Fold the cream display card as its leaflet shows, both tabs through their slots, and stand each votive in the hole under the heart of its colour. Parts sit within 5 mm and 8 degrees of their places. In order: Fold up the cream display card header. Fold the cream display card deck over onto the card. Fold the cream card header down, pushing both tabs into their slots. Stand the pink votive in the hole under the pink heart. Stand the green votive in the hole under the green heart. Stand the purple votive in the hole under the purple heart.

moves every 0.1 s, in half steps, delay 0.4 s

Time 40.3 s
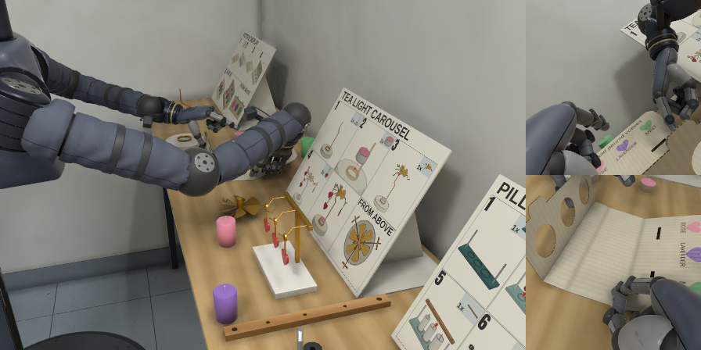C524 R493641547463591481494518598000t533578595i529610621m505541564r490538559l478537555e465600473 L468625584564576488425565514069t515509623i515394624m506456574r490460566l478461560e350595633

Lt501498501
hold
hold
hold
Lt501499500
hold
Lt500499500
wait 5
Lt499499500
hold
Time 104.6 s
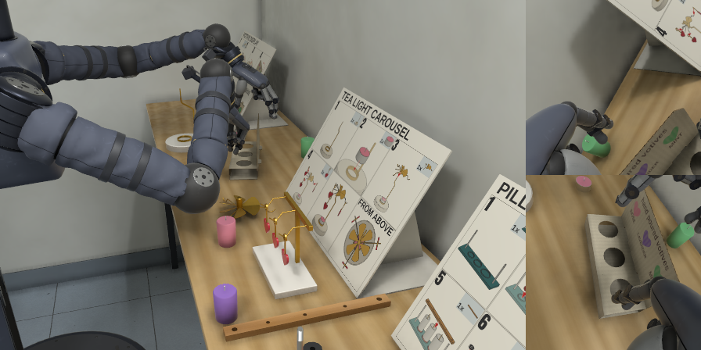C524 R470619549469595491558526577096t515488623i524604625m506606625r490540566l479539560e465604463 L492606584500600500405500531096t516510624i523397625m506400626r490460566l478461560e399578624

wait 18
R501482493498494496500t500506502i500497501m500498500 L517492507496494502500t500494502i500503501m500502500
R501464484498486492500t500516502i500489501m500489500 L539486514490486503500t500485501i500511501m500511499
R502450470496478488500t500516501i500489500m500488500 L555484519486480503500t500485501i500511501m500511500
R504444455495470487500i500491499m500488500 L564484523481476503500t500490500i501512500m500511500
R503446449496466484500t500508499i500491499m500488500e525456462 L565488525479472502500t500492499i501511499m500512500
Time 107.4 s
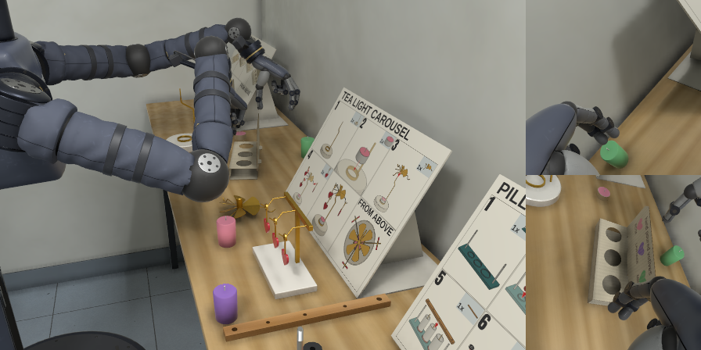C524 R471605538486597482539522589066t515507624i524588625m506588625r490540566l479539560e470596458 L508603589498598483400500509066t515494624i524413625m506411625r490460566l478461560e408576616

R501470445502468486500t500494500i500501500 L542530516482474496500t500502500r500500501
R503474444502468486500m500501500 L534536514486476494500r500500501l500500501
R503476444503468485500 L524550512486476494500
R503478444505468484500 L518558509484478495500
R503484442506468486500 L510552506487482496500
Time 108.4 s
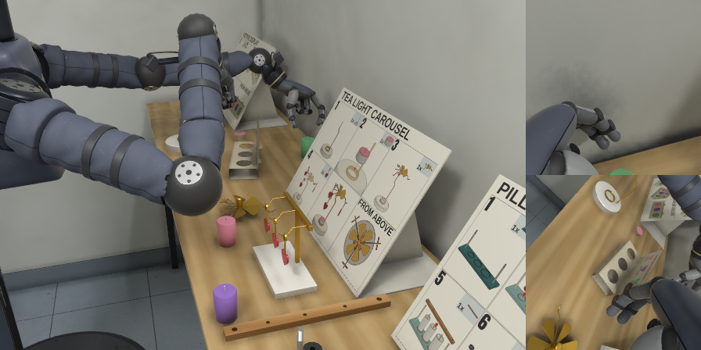C524 R475589506528596493482512598060t515509624i524584625m506584625r490540566l478539560e468586424 L530620596518587453407499463060t515491624i524416625m506415625r490460566l479461560e418583602

R505526441510470488500e437520427
R505536445511468487500e431520432
R505548454511468487500
R505556461512470489500
R503564467513470491500
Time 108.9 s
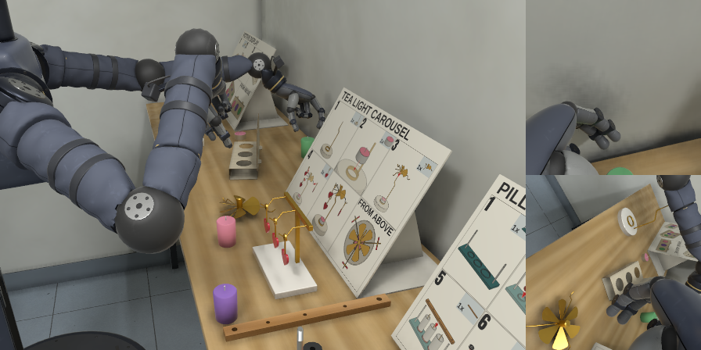C524 R477592490540591512456507589060t515509624i524584625m506584625r490540566l478539560e454589402 L530620596519586453407500462060t515491624i524416625m506415625r490460566l479461560e418584602

R504572473513470491500
R503574480511472492500
R502572487512474494500
R501556493509480495500
R499538498505488497500
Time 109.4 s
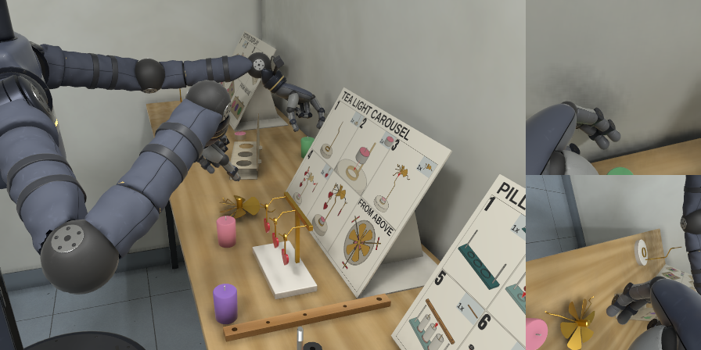C524 R478607480542584536432503573060t515509624i524584625m506584625r490540566l478539560e436593387 L530620596519586453407500462060t515491624i524416625m506415625r490460566l479461560e418584602

R500518500
hold
hold
R496516502t500502500
R493534504t500506500i500497500m500498500r500500499l500500499
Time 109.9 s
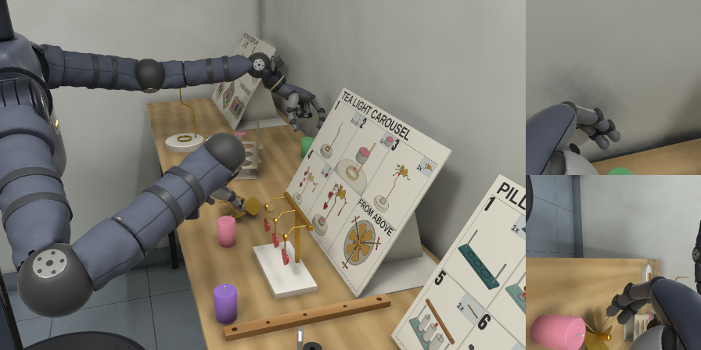C524 R478620479538579548421500562060t515509624i524584625m506584625r490540566l478539560e430600387 L530620596519586453407500462060t515491624i524416625m506415625r490460566l479461560e418584602

R495538503t500502500i500498500r499500500l501500500
R496534500500498500500t500504500i500498500m500498500
R498530501i500497500m500497500r500500501
R500528500t500511500i500488500m500489500
R500516500t500511500i500488500m500488500
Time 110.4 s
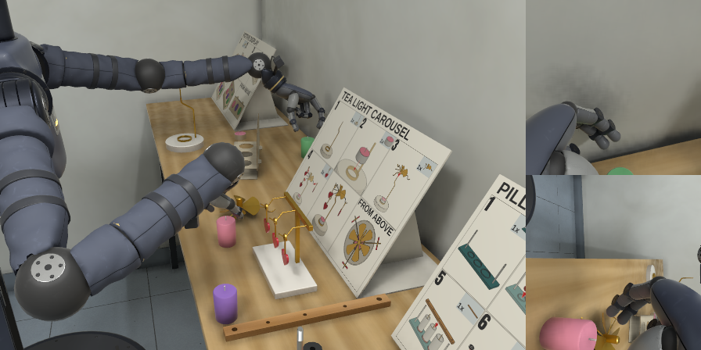C524 R477626479538579548422500562055t515513624i524582625m506583625r490540566l479539559e428602388 L530620596519586453407500462060t515491624i524416625m506415625r490460566l479461560e418584602

Rt500510500i500488500m500488500
Rt500501500i500499500m499500500r500500499
R500500500t500506498i499498499m500500499r500500498l500500498
R500498500t501513497i499496498m500498498r500500497l500500497 L497496499
R500482500i499494498m500496498r500500497 L489480497
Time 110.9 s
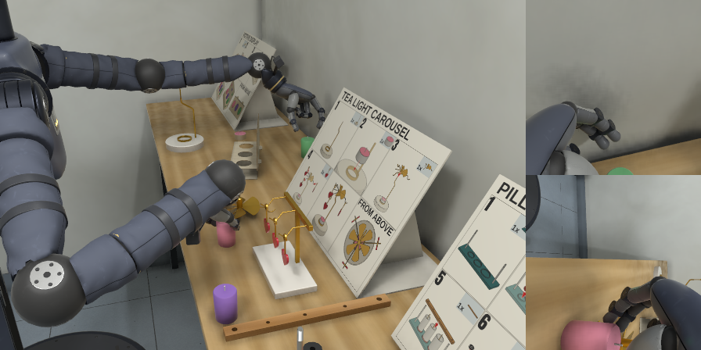C524 R477632479538579549421500561035t515521625i524572626m506571625r490540566l479539560e427604388 L530620596519586453407500462060t515491624i524416625m506415625r490460566l479461560e418584602

R498464501t501512498i499491499m500493499r500500497l501500497 L480462492e479488533
R498452501r500500497 L467438488
R498448501500502500500m500494499r500500497l501501498 L458420484
R497442506500504500500t501513497r500500497l500500498 L453412479
R494438514500508500500l500500498 L451414480
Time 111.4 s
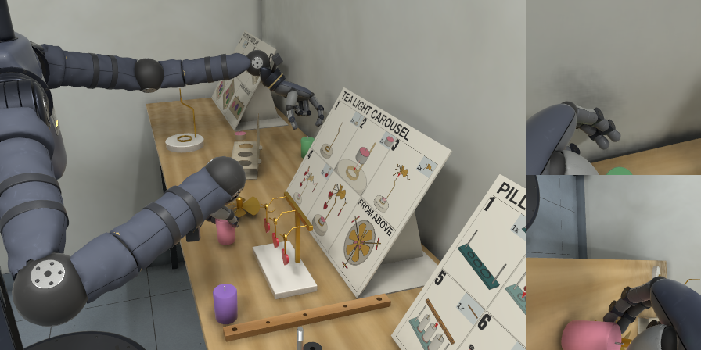C524 R477629479538579549421500561034t515523624i524572625m506572624r490540563l479539557e427604388 L528617596519586453407500462060t515491624i524416625m506415625r490460566l479461560e417584604

R490432532500510500500r500501497l500500498 L455426483
R486432555500512500500 L461442486
R484444576500514500500 L474470489
R482458591502516499500r499501499l500501499 L485492492
R486472598503516501500
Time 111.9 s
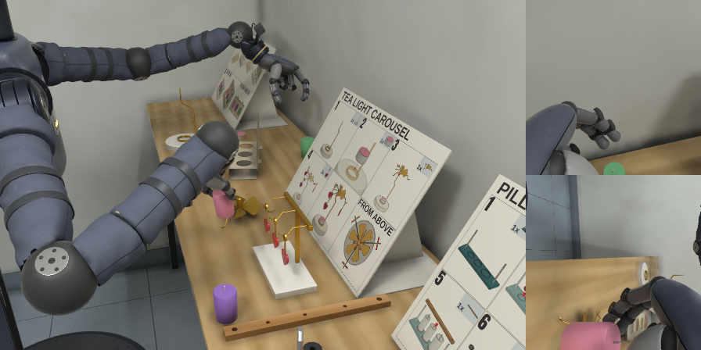C524 R476611483541579546425500566033t515523624i523572626m506570625r490540559l479540553e433598388 L515594590519587454407500462060t515491624i524416625m506415625r490460566l479461560e407577617

R488484601503516501500
R489492605500518500500r500501499l500501499 L500500500
R494498605500518500500
R497502606502518499500
R498508605502520499500e530524613
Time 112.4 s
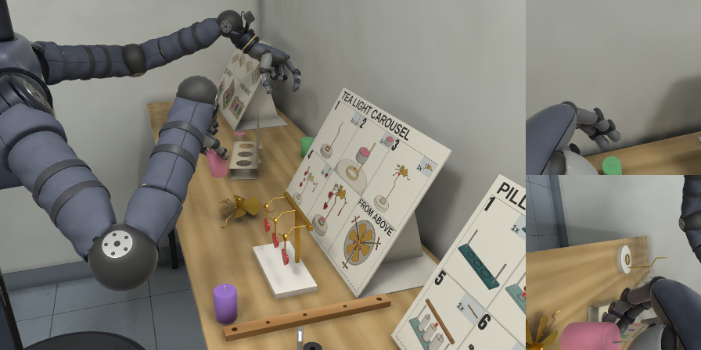C524 R472601507547579540435500576033t515523624i523572626m506570625r490541557l478541552e452602407 L511590589519587453407500462060t515491624i524416625m506415625r490460566l479461560e405576619

R503512605502520499500e520522611
R506514603502518499500e512516609
R509516604502518499500
R511520603500520500500
R513522602500520500500
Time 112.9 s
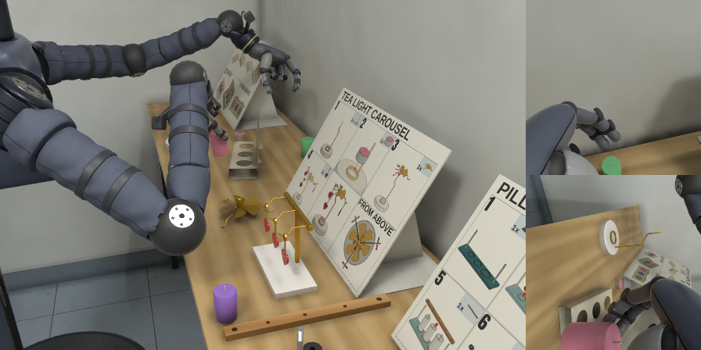C524 R472602536553579530450501587033t515523624i523572626m506570625r490542556l478542551e463607438 L511590589519586453407500462060t515491624i524416625m506415625r490460566l479461560e405576619

R515524603502518499500
R519526601502516499500
R522528599500516500500
R524532598500516500500
R523534596502516499500e482478577
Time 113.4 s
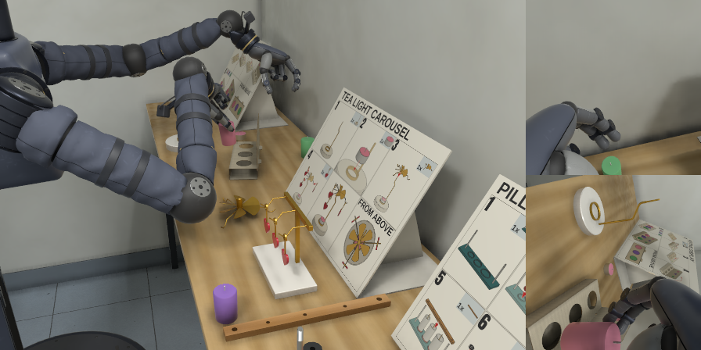C524 R475607564558579520466500594033t515523624i523572626m506570625r490542556l478542551e463608465 L511590589519586453407500462060t515491624i524416625m506415625r490460566l479461560e405576619

R524534589502514499500e497456563
R526534579502512499500e503446553
R521532557502508499500e502456538
R513526534500504500500e500472522
R507516514501502502500e500488509
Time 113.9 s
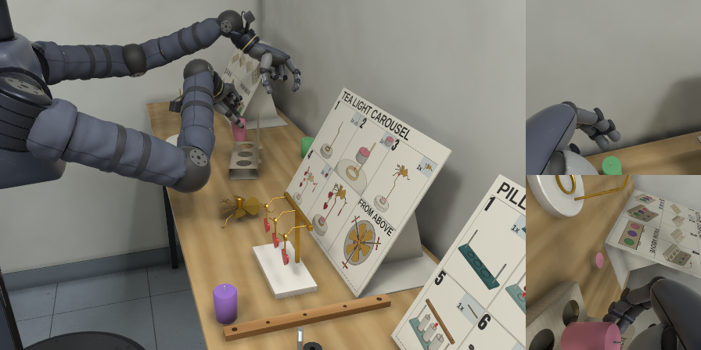C524 R481614588560579512480501598033t515523624i523572626m506570625r490542556l478542551e459604484 L511590589519586453407500462060t515491624i524416625m506415625r490460566l479461560e405576619

Re500498500
hold
hold
R497510499
R495518503e502500495
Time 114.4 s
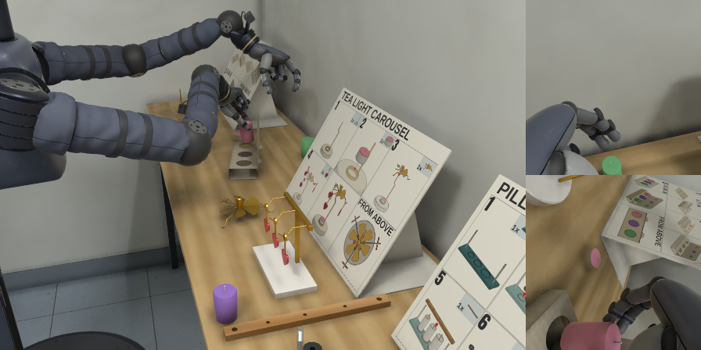C524 R485620600561579509486500599033t515523624i523572626m506570625r490542556l478542551e460593494 L511590589519586453407500462060t515491624i524416625m506415625r490460566l479461560e405576619

R496520502e505494497
R498516501e504494498
R498514501e504494498
R499516498e505492497
R499522498e506492495
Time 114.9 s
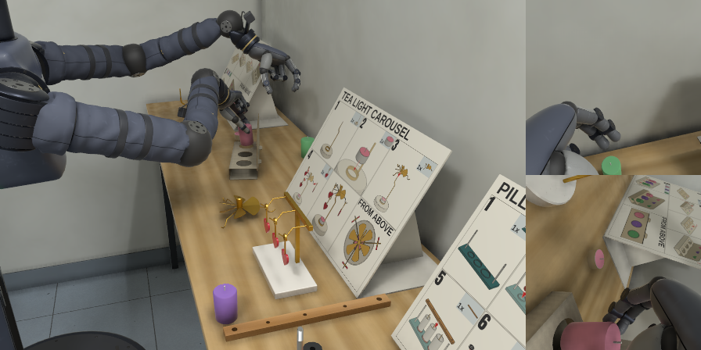C524 R484623600561579509486500599033t515523624i523572626m506570625r490542556l478542551e460593493 L511590589519586453407500462060t515491624i524416625m506415625r490460566l479461560e405576619

R500524500e505490497
R500522500e505490497
R500516500e504492498
R500514500e502494499
R499510498t502510498i500494498m500496499r500501500e504492498
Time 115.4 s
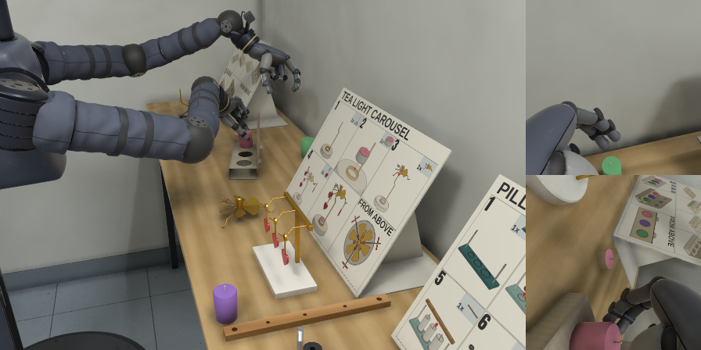C524 R484628600561579509486500599033t515523624i523572626m506570625r490542556l478542551e461591492 L511590589519586453407500462060t515491624i524416625m506415625r490460566l479461560e405576619

R499504498t501503500i500498500m500499500e504488500
R500502500500500500500t500499500i500501500m500501500r500499500e504488500
R500502500t500498500i500502500m500502500r500499500e503492501
Rt500497500i500503500m500503500
Rt501496500i500505500m500504500
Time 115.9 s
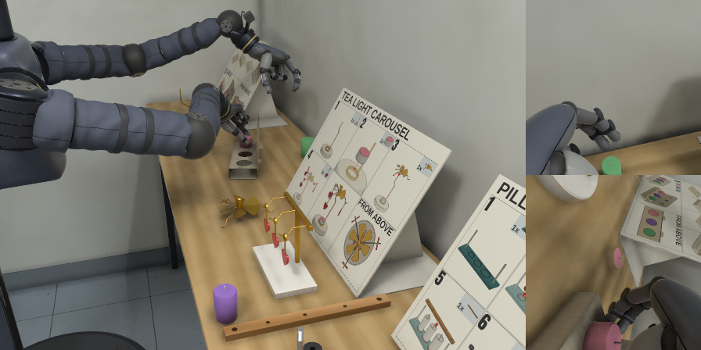C524 R484631600561579509486500599033t515523624i524572625m506570625r490543556l478542551e462589492 L511590589519586453407500462060t515491624i524416625m506415625r490460566l479461560e405576619

Rm500504500r500500503l500499504
Rm500503500r500499504l500499503
R500496500t500499500m500502500r500499507l501498506
R500480500l500500503
R500464500r500499504l500500503 L500502500500498500500
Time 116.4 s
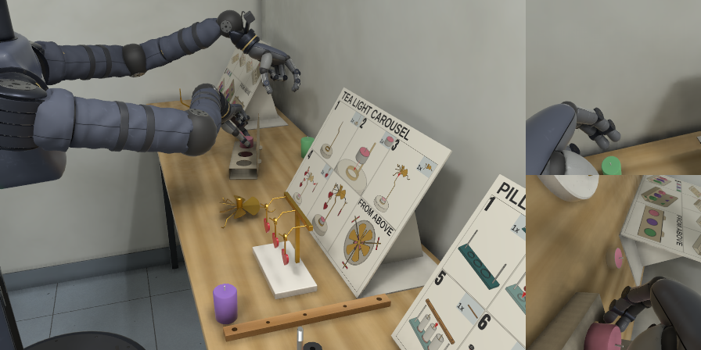C524 R484632600561579509486500599042t515518624i524576626m506575625r490542556l478541551e463587492 L511590589519586453407500462060t515491624i524416625m506415625r490460566l479461560e405576619

R499456498r500500502l500500502 L511516503500492500500
R498458496r500500502e512466496 L525534509500484500500
R498464488500498500500e515468490 L536550513500476500500
R496472475l501500501e517480477 L542560516502468499500
R488476447500494500500 L542562516502464499500
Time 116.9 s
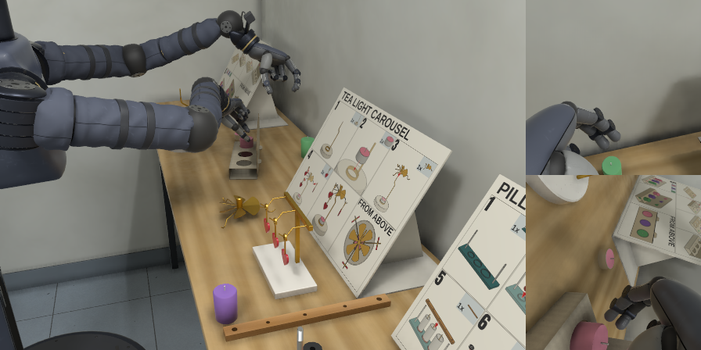C524 R484625600561579509486500599046t515517624i524578626m506577625r490540564l478540558e464584492 L512592589520586454408500460060t515491624i524416625m506415625r490460566l479461560e405577619

R482478422500492500500t500495500i500504500m500504500 L539564514500464500500
R479482405500490500500t500492500i500507500m500507500l500499501 L538564512500464500500e525518466
R480488397498490501500t500493500i500506500 L534562509502466499500e525514466
R481490395498488501500 L523554509502474499500
R483492394498488501500t500499500 L512540505502484499500
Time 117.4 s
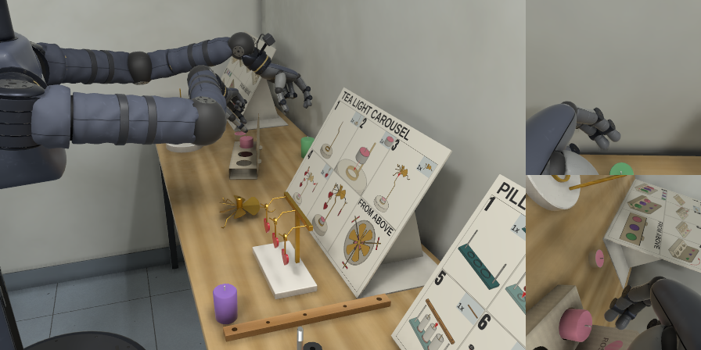C524 R482618591561578511482500598046t515517624i524578626m506577625r490540566l479540559e468579486 L522606594531587461422500438060t515491624i524416625m506415625r490460566l479461560e409580614

R486494395498488501500 L505520502
R486496395498488501500 L500504500500498500500
R487496394500486500500e491482383
R489498393498486501500
R492498394498486501500 L500500500
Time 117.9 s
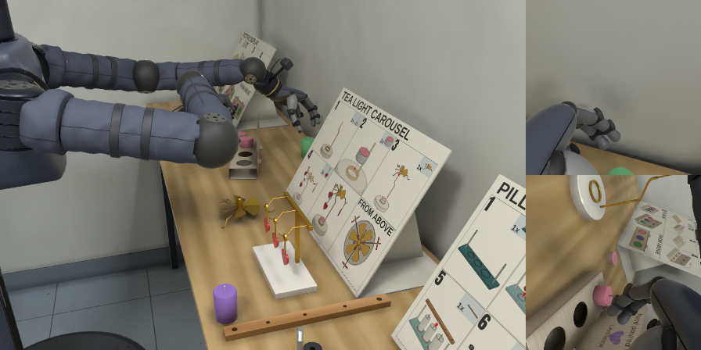C524 R477614560559578518471500596060t515509624i524584626m506584625r490540566l479539560e476579452 L529620596539587469438500421060t515491624i524416625m506415625r490460566l479461560e415585606

R494500393499486503500
R494500393499486503500
R496500394500486500500
R498500393500484500500
R498502393498484501500
